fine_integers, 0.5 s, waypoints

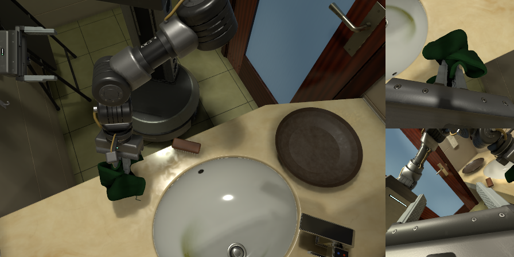R 465 -19 1108, -26 96 -7, 89 21 -40, 110. L 679 211 939, 46 2 -89, 3 -100 0, 11. Camera 826 455 1656, -40 -11 -91, -23 97 -1
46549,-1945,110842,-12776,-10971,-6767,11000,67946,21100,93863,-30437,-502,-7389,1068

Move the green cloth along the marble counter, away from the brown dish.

46522,-1855,110859,-12779,-10975,-6762,11000,68221,20562,84071,-30485,-263,-7509,584
